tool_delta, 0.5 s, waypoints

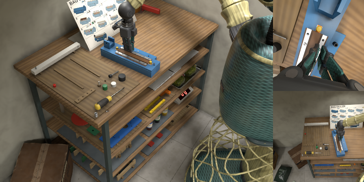R -36 1195 1557, 4 100 -3, 48 1 88, 7. Base. Camera 1276, 0 70 71, 100 0 0

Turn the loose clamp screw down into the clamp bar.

R504492499506500633493 B500500500
